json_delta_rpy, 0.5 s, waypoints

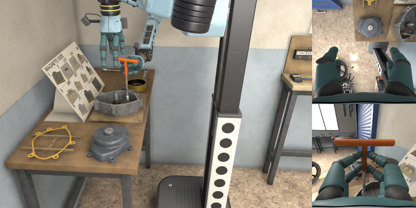R 357 6 1072, 27 96 1, 96 -27 2, 6, tips 19 -10 130, 19 12 130, -19 12 131, -19 -11 131. L 344 318 1234, 0 0 -100, 0 -100 0, 112, tips 19 66 131, 19 -66 131, -19 -66 131, -19 66 131. Base. Camera 157 1164 1520, 5 -88 -47, -100 -6 0

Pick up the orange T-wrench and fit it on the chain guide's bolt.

{"right": {"position": {"x": 1.5, "y": -0.6, "z": -1.3}, "rotation": {"roll": -0.3, "pitch": 0.3, "yaw": 5.9}, "grip": 0.00, "thumb": {"thumb_x": -0.2, "thumb_y": 15.4, "thumb_z": -7.6}, "index": {"index_x": 0.0, "index_y": -25.8, "index_z": -14.8}, "middle": {"middle_x": 0.0, "middle_y": -25.5, "middle_z": -14.4}, "ring": {"ring_x": 0.0, "ring_y": 20.8, "ring_z": -10.6}}, "left": {"position": {"x": 0.7, "y": 0.2, "z": 0.1}}}
